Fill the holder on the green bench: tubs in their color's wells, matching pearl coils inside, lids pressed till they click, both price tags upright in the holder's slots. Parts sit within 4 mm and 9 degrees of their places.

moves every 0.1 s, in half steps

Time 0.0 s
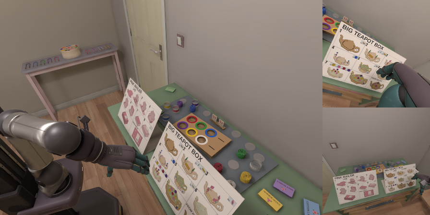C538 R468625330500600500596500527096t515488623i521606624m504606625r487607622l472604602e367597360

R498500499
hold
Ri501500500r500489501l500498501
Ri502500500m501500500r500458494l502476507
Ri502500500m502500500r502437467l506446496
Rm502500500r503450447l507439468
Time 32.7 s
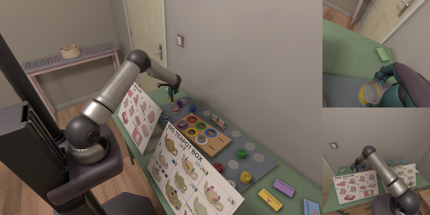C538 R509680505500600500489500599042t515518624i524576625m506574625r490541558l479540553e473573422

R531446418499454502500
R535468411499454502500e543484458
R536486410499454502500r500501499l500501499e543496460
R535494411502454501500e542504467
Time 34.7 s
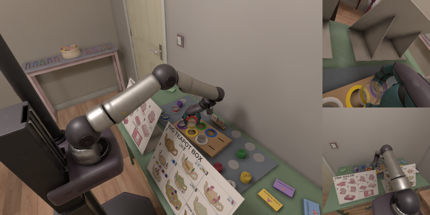C538 R536681436499600500402499522042t515518624i524576625m506574625r490543556l478542551e500581397

R500536493
R499516497500500500500
hold
hold
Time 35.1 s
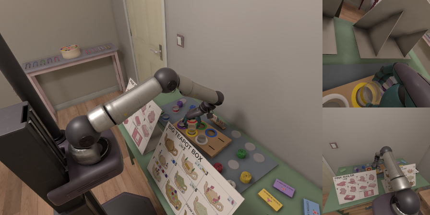C538 R536685435500600500402500521042t515518624i524576625m506574625r490543556l478542551e501584398

hold
R500504500
R500510500
R500516500
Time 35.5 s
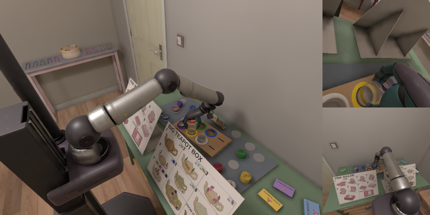C538 R536686435500600500402500521042t515518624i524576625m506574625r490543556l478542551e501585398

R500516500
R500518500
R498518499
R499518497
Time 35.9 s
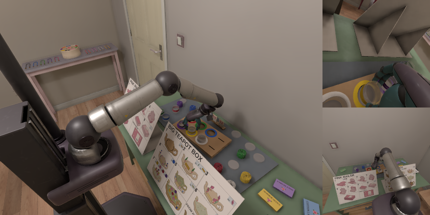C538 R536689436500600500402500521042t515518624i524576625m506574625r490543556l478542551e502587398

R499516497t502510499i499494500m500495499
Rt501503500i500498500m500498500
Rt500499500i500501500m500501500
Rt499497500i500503500m500504500
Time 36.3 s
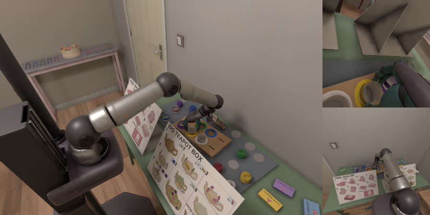C538 R536691436500600500402500521045t516516625i524577626m506575625r490543556l478542551e502589398

Rt499495500i500505500m500505500
Rt500494500i500506500m500507500r500500503l501498502
Rt500497500i500503500r500499504l501497503
Rr500498507l500498505
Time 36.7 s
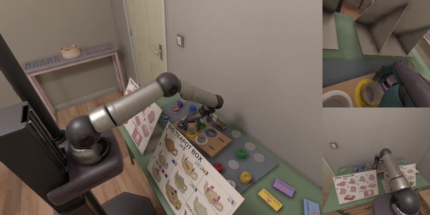C538 R536691436500600500402500521056t515511625i524582626m506582625r490542559l479539553e502589398

R498496499t500497500i500503500m500504500r500499504
R498480499r499500503l500500502
R498462499500506500500r500500502l501500502e492474502
R494450503500518500500r500500502
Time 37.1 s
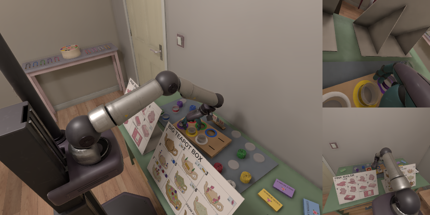C538 R536688436500600500403500522062t515509625i524585626m506585625r490541564l479539557e502587398

R489450507500532500500r500500502
R482458515500542500500l500500502
R477468519500546500500r500499501
R474478525500548500500r500499501
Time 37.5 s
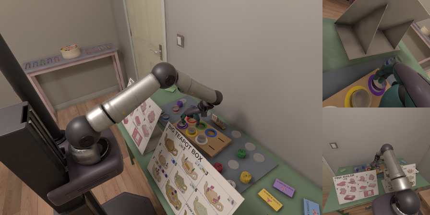C538 R534682438500600500410500544062t515508625i524585626m506586625r490541566l479539559e499578397

R473486526500548500500
R473490526500548500500
R473494526501548498500
R472498525501548498500
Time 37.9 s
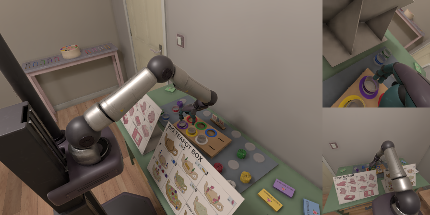C538 R530680443500600500425500566062t515508625i524585626m506586625r490540566l479539559e497570395

R471500527501548498500
R470502529500548500500e479468504
R469508530500546500500e482476508
R473526526500540500500e490494510
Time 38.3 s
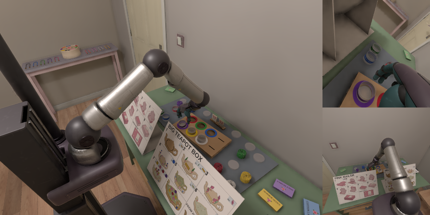C538 R525681448500600499446501584062t515508625i524585626m506586625r490540566l479539559e494565395

R480544519500530500500e502512508
R488550509503518499500t500505500i500498500m500498500r500500499e512526507
R495546501t500503500m500497500r500500501
R498530499t500504500r500500499
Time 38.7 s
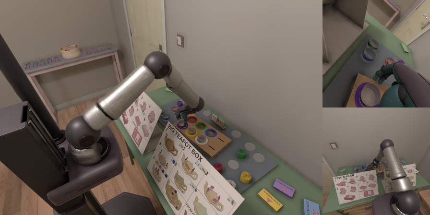C538 R523689450500600500455500589057t515511625i524584626m506583625r490540566l479539559e494567396

Rt500499500i500501500m500499500r500500501
R499502497500500500500t500499500i500499500
Rt500505500i500494500m500494500
R499498497t500511500i500489500m500489500
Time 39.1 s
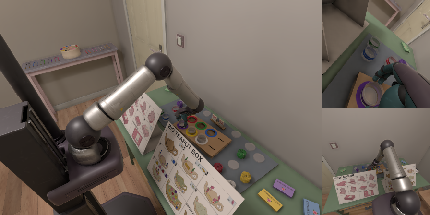C538 R523690450500600500455500589051t515514625i524580626m506580625r490540566l479539559e495568396

Rt500501500i500499500m500499500
Rt500506499i500497499m500497499r500500498l500500499
Rt501510498i499496499m500496498r500500497l501500497
Rt501514498i499493499m500493499r500500497
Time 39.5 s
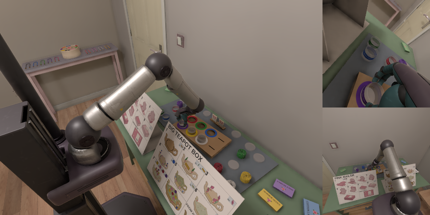C538 R523690450500600500455500589043t516519624i524576625m506577625r490540564l479539558e495569397

Rm500493499r500500497l501501497
R502498501t500512498i500494499m500492498r500500497l501501497
R503500502m500492498r500500497
R506500501r500500497l500500498
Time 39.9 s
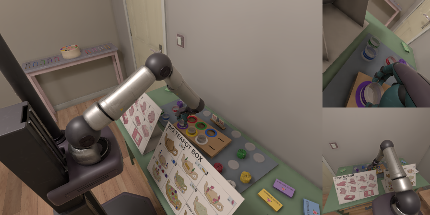C538 R523690451500600500455500589042t516518624i524575625m506576625r490540561l479540554e495569397

R506502501
R506504501t500513498i499496500r500501497l500500498
R504506500
hold
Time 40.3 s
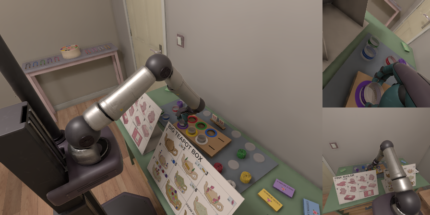C538 R524691451500600500455500589042t517518624i524575625m507576625r490541558l479540552e495570397

Rt499513498r499501499l500501499
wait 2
Rt499507499i500498500m500497500
Rt500501500i500499500m500499500r501500500l500499500
Rt500498500i500502500m500502500
Rt499496500i500504500m500504500
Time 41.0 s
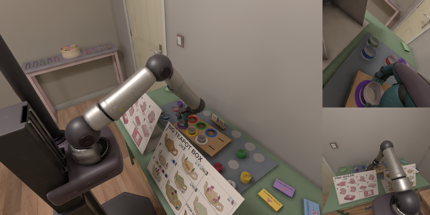C538 R524691451500600500455500589045t517516624i524576625m507577625r491541557l478540552e496570397

Rt499494500i500507500m500506500r500499502l501500502
Rt498495500r499500504l501500503
Rt499497500r499499504l500499503
Ri499501500l500499505
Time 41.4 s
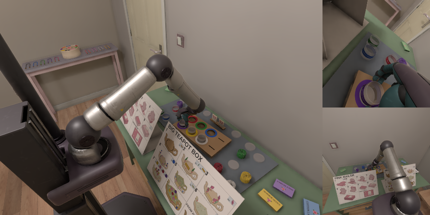C538 R524691451500600500455500589056t516511624i524582625m507582625r490540561l478539555e496570397

R498488499t499500500r500500502
R498468499r500500502l501500503
R483450513500492500500t499499500i500502500m499502500r500500502
R459440536500478500500r500500502l500500502
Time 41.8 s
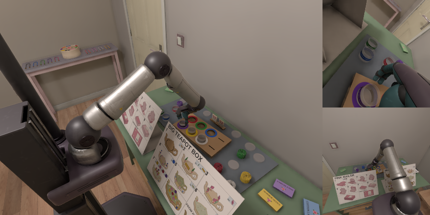C538 R524686452500600500453500588058t515511624i523583625m506583625r490540564l479539558e494567397

R433448561500466500500r500500502
R419464578500456500500t500499500r500500502
R415480580500454500500e462510559
R416490579500452500500
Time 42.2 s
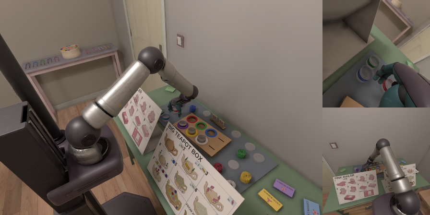C538 R511681464500600500434500575059t515510624i524584625m506584625r490540566l478539560e488565403

R417496577500452500500
R417500577500450500500
R416504579500452500500
R415512580500454500500
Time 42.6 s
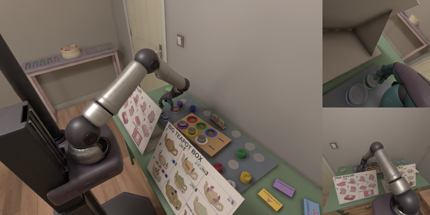C538 R498681478500600500416500554059t515510624i524584625m506584625r490540566l478539560e483570413

R424518572500462500500
R442524552500472500500
R464522530502484501500
R482514511502492501500
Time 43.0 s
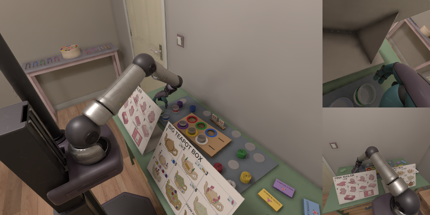C538 R489685487500600500408500540059t515510624i524584625m506584625r490540566l478539560e479578421

R494506503
hold
hold
R499498497
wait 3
